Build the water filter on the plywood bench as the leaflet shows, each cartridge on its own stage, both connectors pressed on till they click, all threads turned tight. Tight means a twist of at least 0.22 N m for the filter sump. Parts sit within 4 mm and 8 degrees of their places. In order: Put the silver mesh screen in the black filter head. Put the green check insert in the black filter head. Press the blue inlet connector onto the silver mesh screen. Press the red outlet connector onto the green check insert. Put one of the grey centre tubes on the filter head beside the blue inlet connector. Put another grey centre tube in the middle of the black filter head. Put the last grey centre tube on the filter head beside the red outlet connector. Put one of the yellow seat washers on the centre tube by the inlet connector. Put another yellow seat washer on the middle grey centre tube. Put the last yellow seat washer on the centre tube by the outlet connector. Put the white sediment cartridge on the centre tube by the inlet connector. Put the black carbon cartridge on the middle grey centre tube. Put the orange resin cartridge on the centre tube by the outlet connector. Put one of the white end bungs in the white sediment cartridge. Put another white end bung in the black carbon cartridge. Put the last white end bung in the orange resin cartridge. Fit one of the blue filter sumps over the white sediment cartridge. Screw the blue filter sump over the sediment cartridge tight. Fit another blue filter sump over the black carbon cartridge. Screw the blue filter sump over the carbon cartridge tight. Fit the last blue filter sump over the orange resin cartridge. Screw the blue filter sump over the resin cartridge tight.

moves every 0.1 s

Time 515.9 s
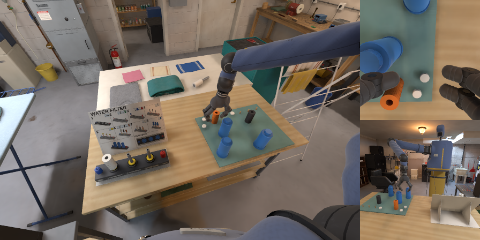C548 R558672412497600500403497475059t500459666i515540669m485540669e638533359 E491548

R548499519501501498500e525513483
R548499519
R549499520500500499500
R550499521
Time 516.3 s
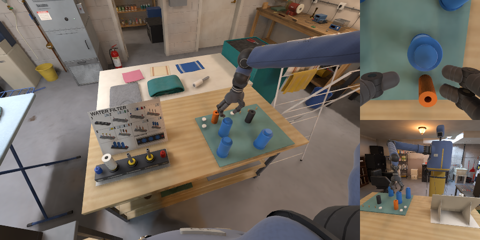C548 R580672421498600500403498475059t500459666i515540669m485540669e648537351 E491548

R548499519e512502490
R549499519e509500492
R549499520e510509492
R549499520e509516493
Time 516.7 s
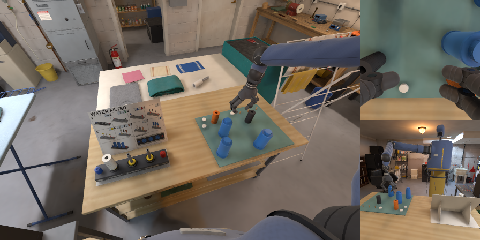C548 R600673430498600500403498475059t500459666i515540669m485540669e653539346 E491548

R549500520
R548502519501500498500
R545507518
R540515516
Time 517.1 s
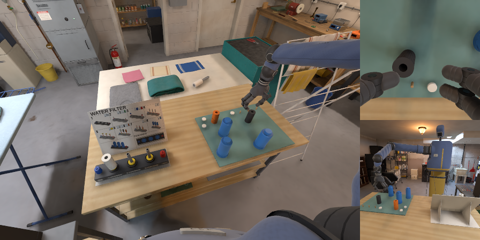C548 R623675440499600500403499475059t500459666i515540669m485540669e655542345 E491548

R529521512
R516522506
R506517502e492510508
R501510499
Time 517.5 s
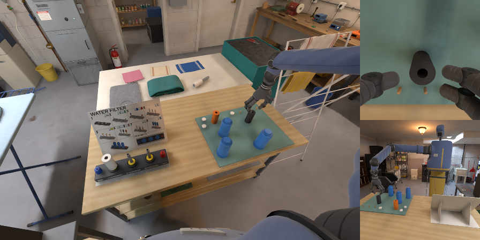C548 R630685443499600500403499475059t500459666i515540669m485540669e653548347 E491548

hold
hold
hold
R499499499
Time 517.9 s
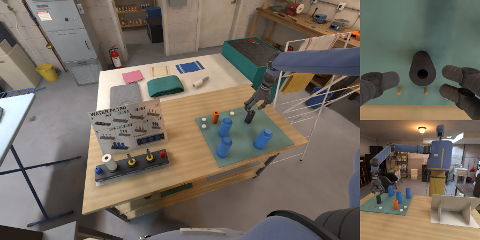C548 R630686443500600500403500475059t500459666i515540669m485540669e653548347 E491548

hold
hold
R498497498
R497497498
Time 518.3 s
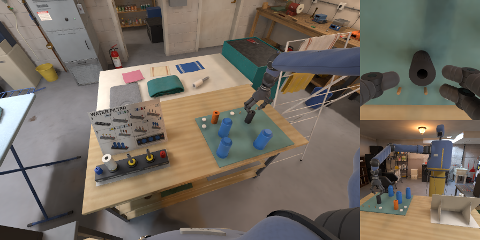C548 R630686443500600501403500475059t500459666i515540669m485540669e653548347 E491548

hold
hold
hold
R499506499
R498515499
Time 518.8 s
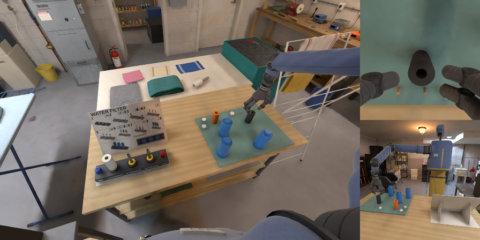C548 R630686443500600501403500475059t500459666i515540669m485540669e653549348 E491548

R498521499
R498522499
R499517498
R499509498
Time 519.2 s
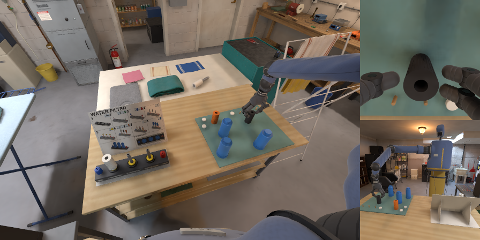C548 R629696443500600500403500475059t500459666i515540669m485540669e650554350 E491548

R499503498
hold
hold
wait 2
Rt500505495i500495493m500495493
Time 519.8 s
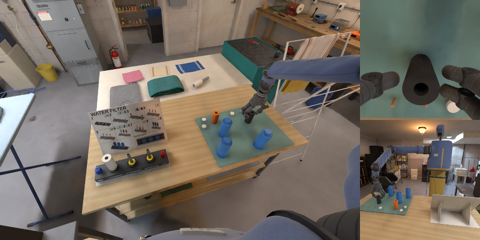C548 R629698443500600501403500475059t500459666i515540669m485540669e650555350 E491548

Rt500506492
Ri500496493m500496493
Rt500501496i500496496m500496496
Rt500499499i500496498m500496498
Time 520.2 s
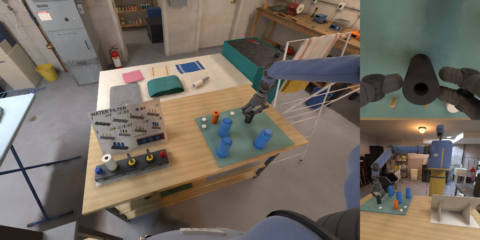C548 R629698443500600501403500475047t500465659i515535661m485535661e650555350 E491548

Rt500499500i500496499m500496499
Rt500502500i500495500m500495500
Rt500503500i500495500m500495500
Rt500504500i500495500m500495500
